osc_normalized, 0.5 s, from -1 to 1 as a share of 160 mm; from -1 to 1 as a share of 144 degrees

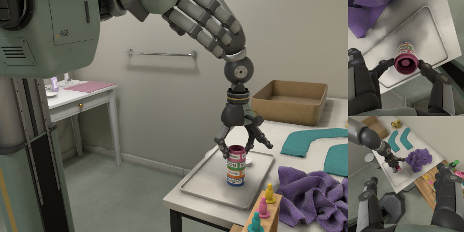R 498 -180 444, 50 56 -66, 68 -73 -10, 126, tips 0 -75 145, 23 74 147, 0 74 147, -23 74 147. L 563 50 105, 1 -1 -100, -82 -57 0, 45, tips 0 33 144, 23 -98 134, 0 -30 146, -23 -99 132. Camera 584 -709 473, -24 91 -33, 97 24 -4

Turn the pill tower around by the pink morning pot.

[-0.003, 0.001, 0.001, 0.000, 0.000, 0.000, -1.00, 0.000, 0.000, 0.000, 0.000, 0.000, 0.000, 0.000, 0.000, 0.000, 0.000, 0.000, 0.000, 0.000, 0.001, -0.042, 0.000, 0.000, 0.094, 0.54, 0.000, -0.047, -0.019, 0.000, 0.048, 0.037, 0.000, 0.060, -0.038, 0.000, 0.062, 0.045]
